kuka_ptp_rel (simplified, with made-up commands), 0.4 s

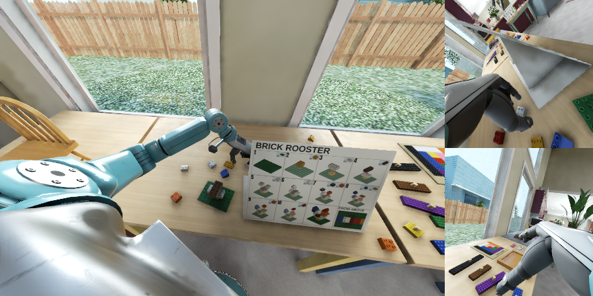R joints 32 3 15 117 -11 -65 36, 615 -383 274, 70 2 -71, 52 -69 50, 96, tips 15 -12 123, 21 106 124, 4 106 125. L joints 41 40 -30 100 66 -73 -30, 518 210 98, 3 2 -100, -51 86 0, 29, tips 15 -17 124, 16 -77 125, 6 -44 74. Torso joints 251. Base. Head 36 46. Camera 156 47 584, 56 41 -72, 59 -81 0

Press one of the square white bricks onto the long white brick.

L: PTP_REL {A1 3.42, A2 -1.90, A3 -2.85, A4 -5.21, A5 2.04, A6 2.09, A7 -18.19}
L: GRIP(28.9)
